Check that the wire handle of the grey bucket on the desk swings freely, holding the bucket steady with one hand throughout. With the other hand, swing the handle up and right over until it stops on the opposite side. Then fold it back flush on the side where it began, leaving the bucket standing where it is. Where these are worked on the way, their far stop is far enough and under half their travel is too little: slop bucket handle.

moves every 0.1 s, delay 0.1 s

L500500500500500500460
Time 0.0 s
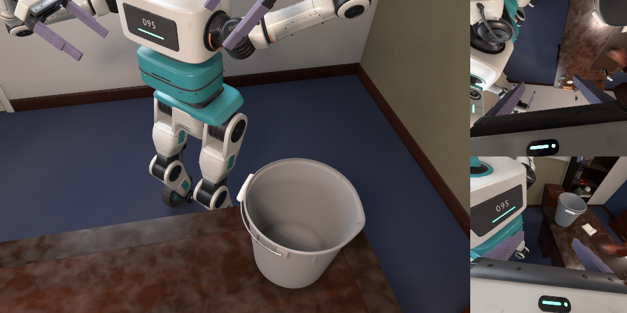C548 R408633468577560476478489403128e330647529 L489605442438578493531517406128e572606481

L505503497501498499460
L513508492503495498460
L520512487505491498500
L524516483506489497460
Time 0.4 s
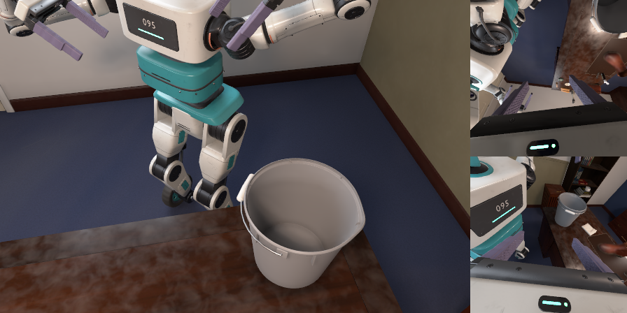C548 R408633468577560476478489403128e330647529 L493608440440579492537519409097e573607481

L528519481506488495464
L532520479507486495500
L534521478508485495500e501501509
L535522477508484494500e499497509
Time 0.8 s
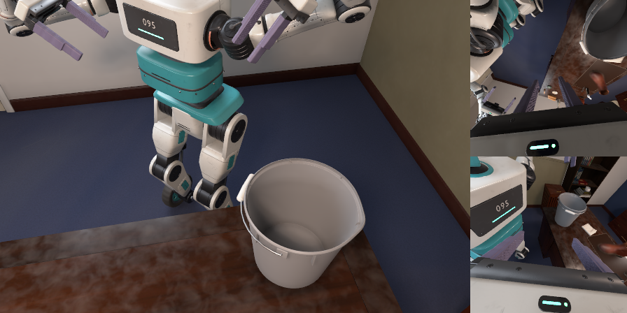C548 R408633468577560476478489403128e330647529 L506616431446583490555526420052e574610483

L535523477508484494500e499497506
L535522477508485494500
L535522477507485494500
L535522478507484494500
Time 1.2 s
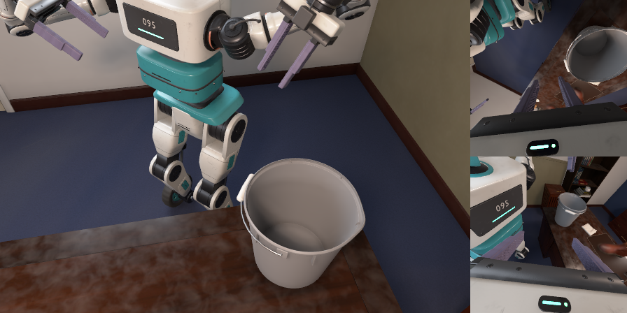C548 R408632468577560476478489403128e330647529 L521626421456589489574530439052e574610485

L535522478508484494500
L535522478508485495500
L534522477508485495500
L534522478507484494500
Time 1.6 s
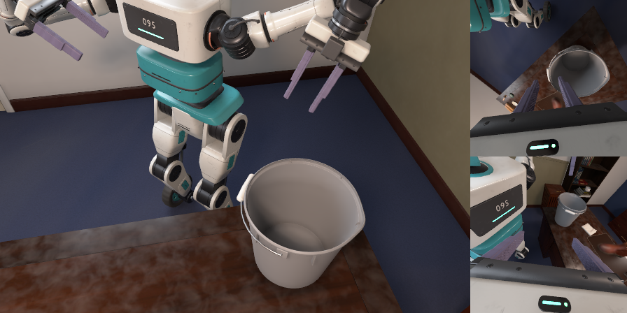C548 R408633468577560476478489403128e330647529 L537636411465593491588530462052e573608483

L534522478507484494500
L534521478508485494500
L534522477508485494500
L534523478507485495500
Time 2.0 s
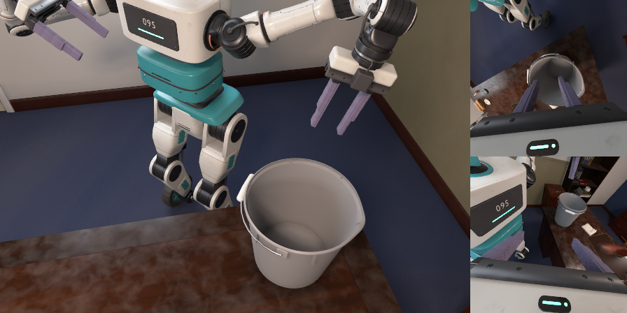C548 R408633468577560476478489403128e330647529 L552646401474597496596525488052e571605476

L533524479507485495500
L532526479507485494500
L529528480507486495500
L524529484506488496500
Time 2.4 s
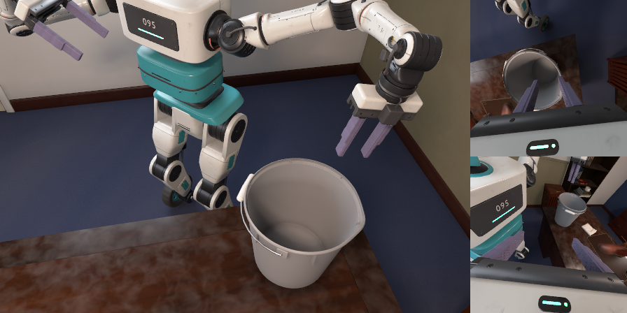C548 R408633468577560476478489403128e330647529 L567657392482598503598518513052e568605464

L516528489504491497500
L508526493502495497500
L503518496
hold
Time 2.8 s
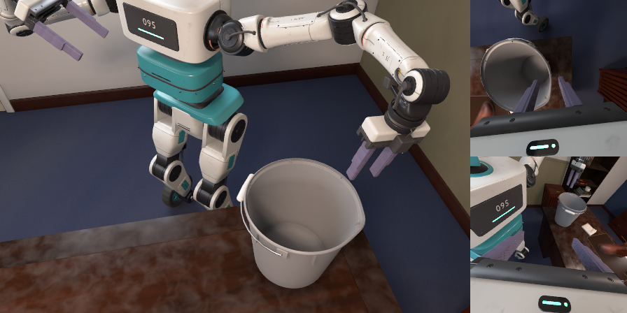C548 R408633468577560476478489403128e330647529 L573669387485599507596512525052e567610456

hold
hold
L499502500500499500500
L499514501
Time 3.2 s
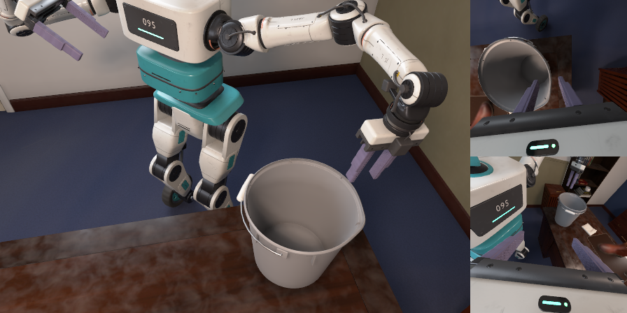C548 R408633468577560476478489403128e330647529 L573670387486599507596512525052e567610456

L499527502
L498533502
L497533502
L497528502
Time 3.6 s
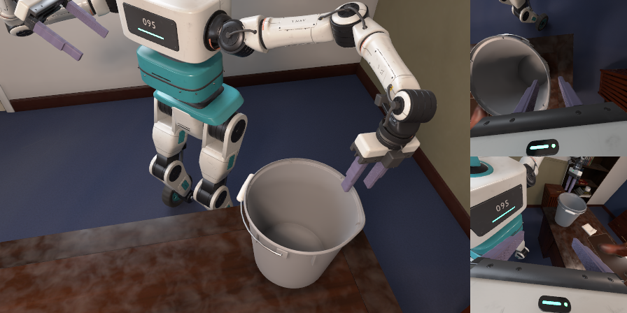C548 R408632468577560476478489403128e330647529 L572682388486599507596512526052e569612457

L497522501
L498512501
hold
L501499500
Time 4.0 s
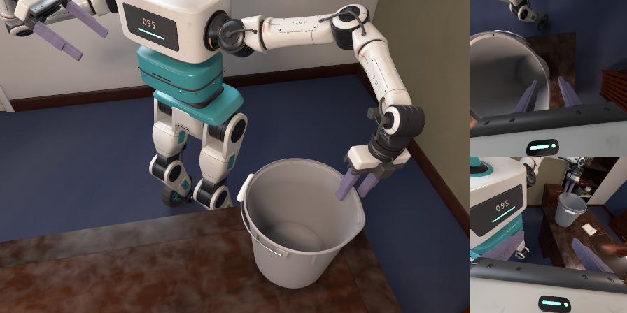C548 R408633468577560476478489403128e330647529 L571690388486599507596512526052e570614458

L501499500500500500460
L500500500500500500460
L500500500500500500460
L500500500
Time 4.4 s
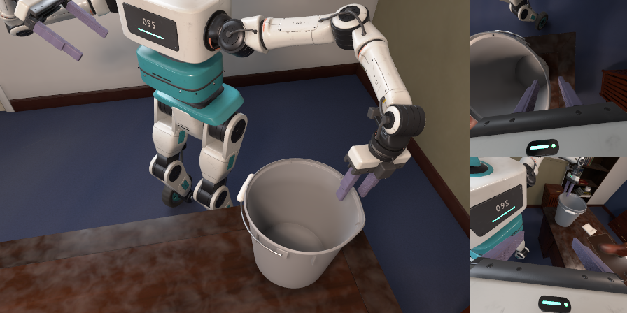C548 R408633468577560476478489403128e330647529 L571690388486599507596512526051e570614458

L500500500500500500460
L500500500500500500480
hold
hold
R501501499500500500460 L499500500
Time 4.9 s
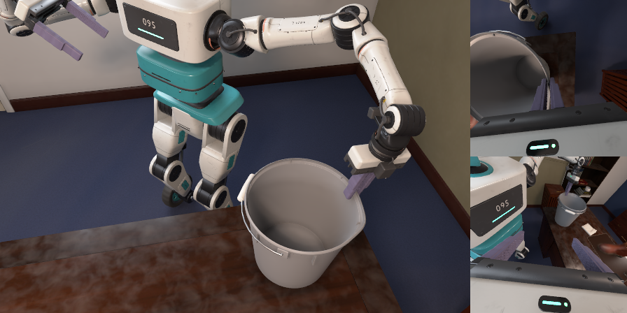C548 R408633468577560476478489403128e330647529 L571689388485599506596513526008e570614458

R506506494500502499460 L494500502500497500500
R512513488499504498460 L487500505500493500500
R516519483499506497460 L481500507500490500500
R519522480499507496460 L478499508500489500500
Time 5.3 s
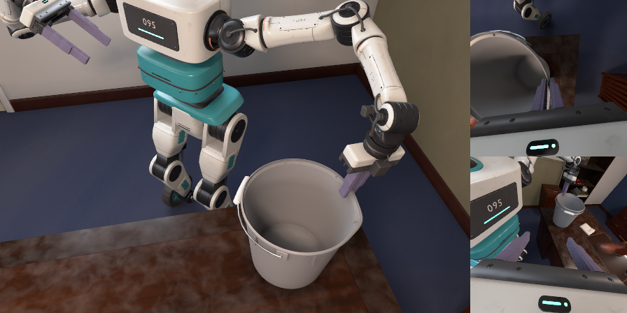C548 R411637464577558473474489404089e331649529 L567689390485599505594513533008e570612460

R523525477499509495460 L474499510500487500500
R525528475498509495500 L469500511501486500500
R526529473498510494500 L466500511501485500500
R526530472499510494500 L464500510501484501500
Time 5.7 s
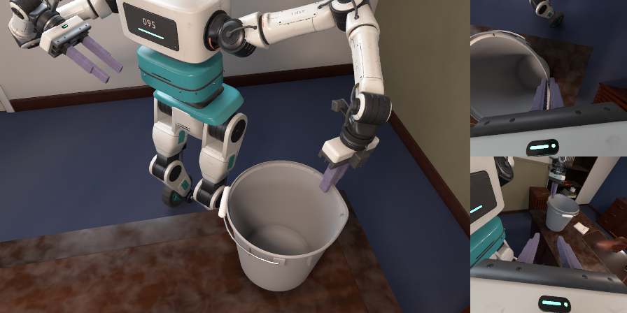C548 R422648454577552462461489408048e333657528 L555689395485599502585512552008e569606466

R527530472498510495500 L464499509501484501500e497491508
R526531472498510495500 L464499509501485501500
R526531473498510494500 L463500508501485501500
R526531472498511494500 L462500507501485501500
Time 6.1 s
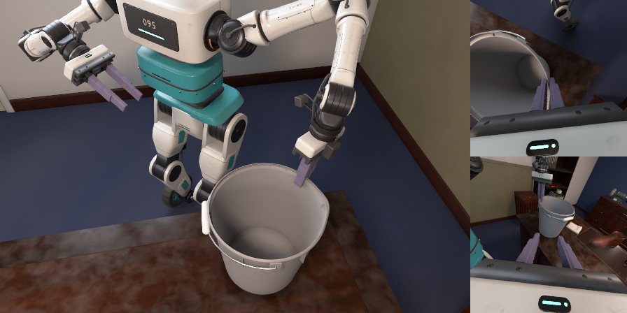C548 R433662441574544449447491415048e338667524 L539689399485599498569512571008e568601470

R525531472499511495500 L463500506501485501500
R525531472499510495500 L463500505501486501500
R525532472498510495500 L462500504500486501500
R524532472498510495500 L463500504500486501500
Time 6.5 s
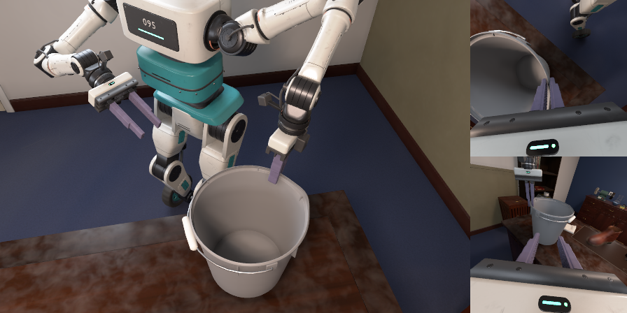C548 R445675429569537438435495424048e347678519 L522689401486599494550512586008e564595468

R524530472499510495500 L465500503501487501500
R524529472499509495500 L466500501501488501500
R522525473499508496500 L470501500501489501500e490495485
R519520475499507497500 L475501500501491501500
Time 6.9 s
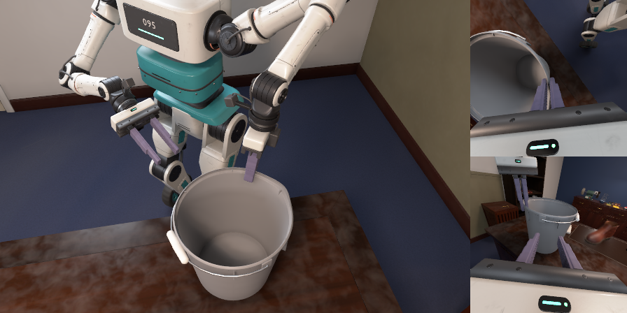C548 R456688417563530428425499434048e363693517 L507689403487599491531512594008e557590463

R517513478 L479500500500493501500
R514508482500503499500 L483500500500495501500
R507504490 L490500500501497501500
hold
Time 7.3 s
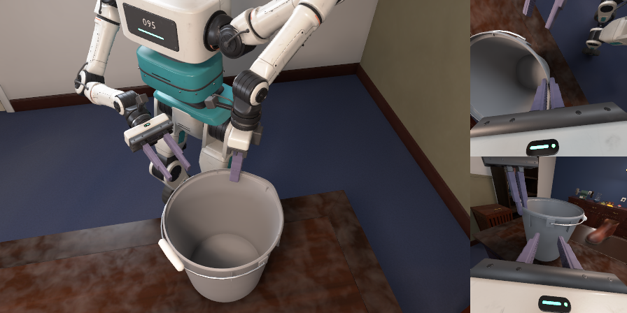C548 R463693408559528425421500438048e376698513 L499689403488599490521513597008e552587458

hold
R500500500
L500500500500500501540
L500500500500500501540
L500500500501500501540
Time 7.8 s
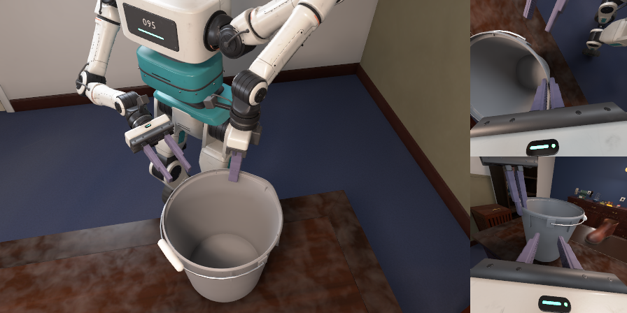C548 R463693408559528424421500439048e377698513 L498689403488599489521513597008e552587458

L500500500501500500540
L500500500500500500523
hold
R500500500 L500498500
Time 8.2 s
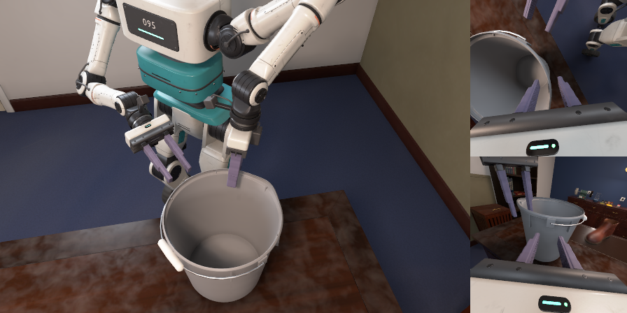C548 R463693408559528424421500439048e377698513 L498689403488599490520513597048e552587458

L501490500
R500500499 L502480501
R504500494 L501471500501498501500e511505511
R509500488500499500500 L499467496501496501540e511507507
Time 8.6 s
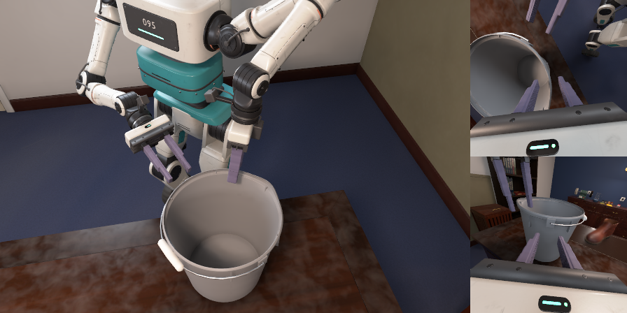C548 R463693407559528424421500439048e377698513 L499683403487599490520513597052e553586460

R512501485 L495467486501493502540
R511500485 L488471477501489503540
R510500486 L482482470501486503500
R509500487 L479494466501484504500
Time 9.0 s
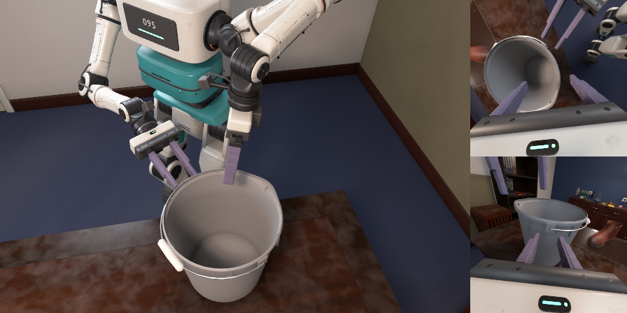C548 R468693401560528425422500438048e381696508 L495669396485598489506512599113e553587460

R507500490 L478501464501484505500
R506500493500500500460 L478503464501484505500
R503500496500500500460 L477503464501483504500
R501499499500500500460 L477502463501483504500
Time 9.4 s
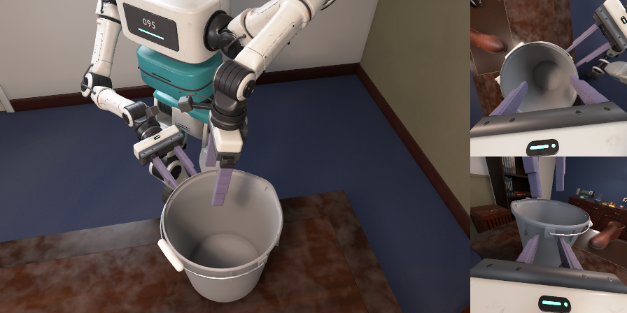C548 R471693397560528425422500438048e385694504 L485670380482598488481508598113e542585448

L477502463501484505500
R500500500500500500460 L478502463500484505500
L478503464500484505500e476509477
L478504466500485504500e480515476
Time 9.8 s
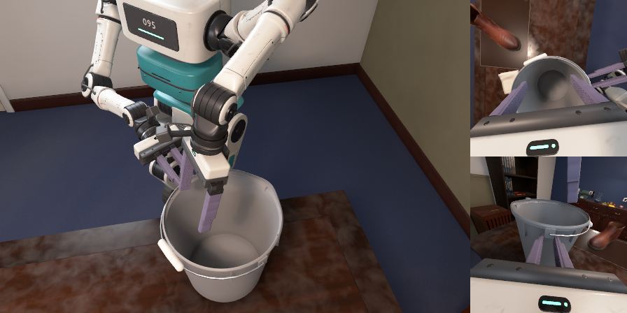C548 R471693397560528425422500438026e385693504 L475671364479597486456504590113e529586437

L480507469500487504500e480515479
L483509473500489503500e479512483
L487512480500492502500
L491514486499495502500
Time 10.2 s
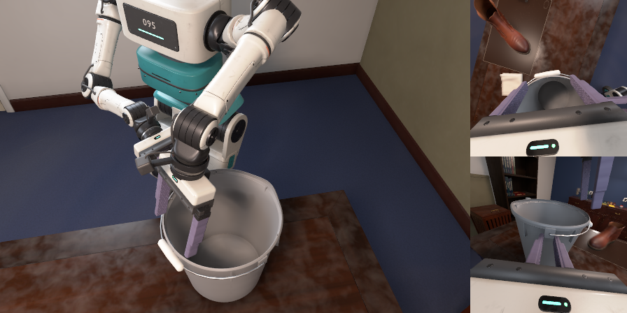C548 R471693397560528425422500438026e385694504 L466674351478596483440500580113e519592427

L495508493499498501500
L499502498
L500500500
hold
L500501500
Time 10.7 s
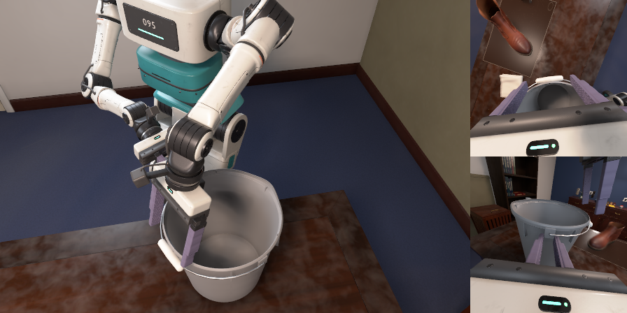C548 R471693397560528425422500438026e385693504 L464677349477596482438500578113e516594424

L499506499
L497513498
L496516497
L496517497
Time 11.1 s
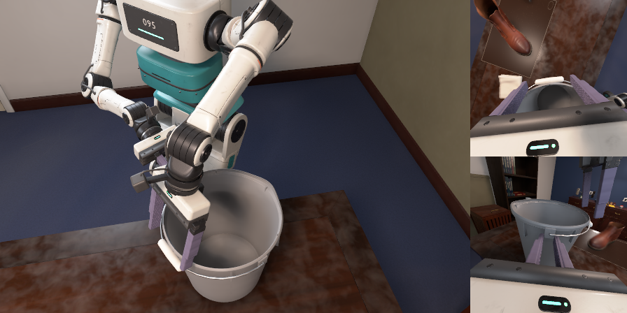C548 R471693397560528425422500438026e385693504 L463681348477596482438500578113e515595423

L496515497
L497514497
L497511497
L498508498
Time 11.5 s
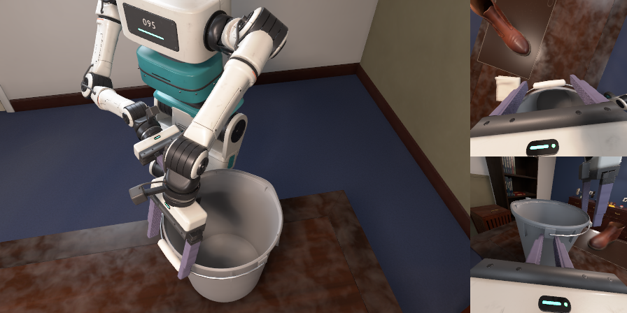C548 R471693397560528425422500438026e385694504 L462688347477596482438500578113e513598421

L499504499
hold
L500500500
L500500500500500500470
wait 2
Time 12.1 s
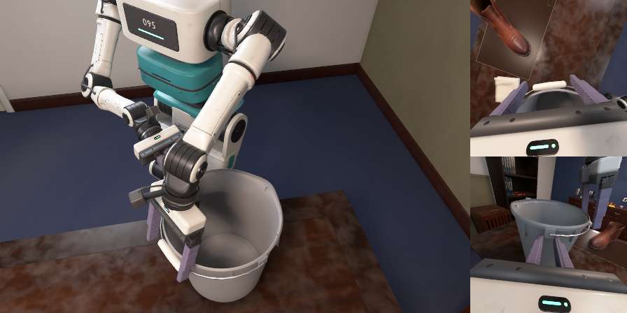C548 R471693397560528425422500438026e385694504 L461689346477596482438500578113e512599420

hold
hold
hold
L500499500
L500493500499500501492
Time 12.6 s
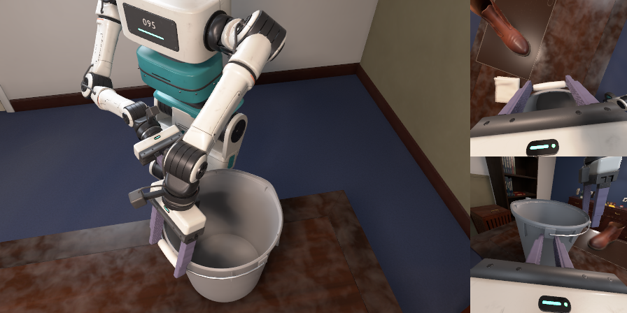C548 R471693397560528425422500438026e385694504 L461689346477596482438500578089e512599420

L500485500498500502500
L501480501497500503500
L502477502497500503500
L504475503497500503500
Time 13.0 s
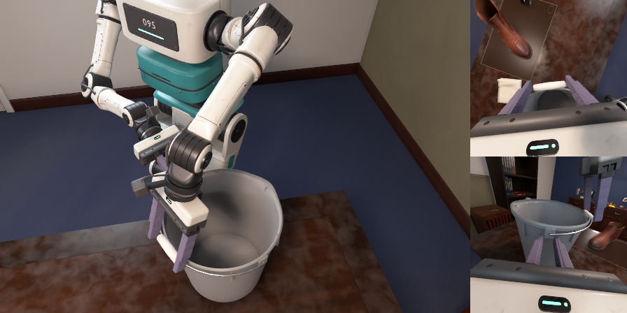C548 R471693397560528425422500438026e385694504 L462682347473594479438500578090e515597422

L506473505497500504500
L509471507496500505500
L512469509496500505500e529492518
L515469512496500505500
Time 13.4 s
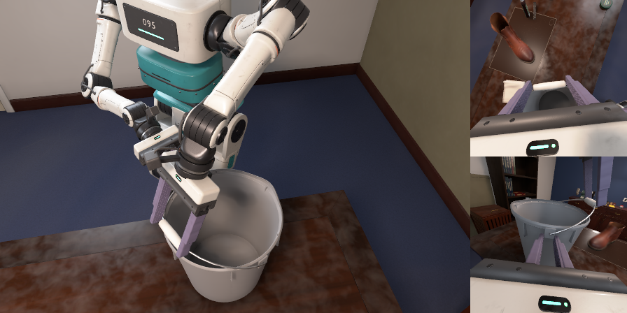C548 R471693397560528425422500438026e385694504 L465670349467590473438500578090e523592429

L519469515496500505500
L522471518496500506500
L524474519495500506500
L526479521495500506500
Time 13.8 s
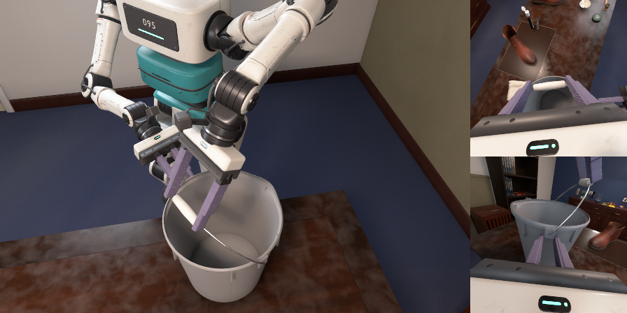C548 R471693397560528425422500438026e385694504 L474657356459585467438500578090e539589440

L528482523496500505500
L530487524496500505500
L530491524496500506500
L531497525495500506500
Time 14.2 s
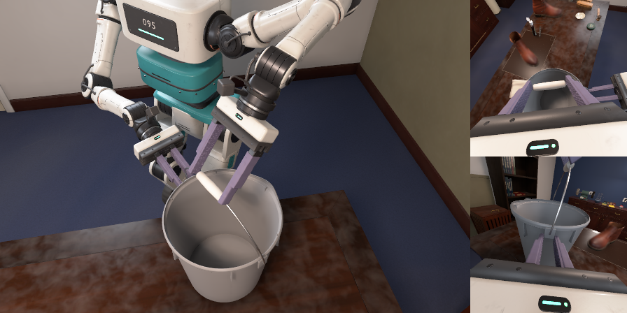C548 R471693397560528425422500438026e385694504 L486650366451578461438500578090e556593455

L531501525495500505500
L531506525496500505500
L530511524496500505500
L529516523496500505500
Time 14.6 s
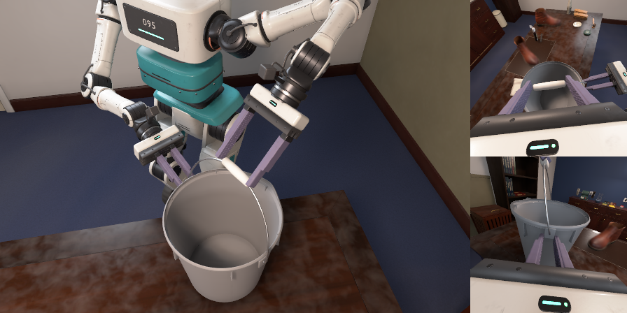C548 R471693397560528425422500438026e385693504 L500652377444570455438500578090e569602473

L527520522496500505500
L525525519497500505500
L522528517497500505500
L518530515496500505500e507530525
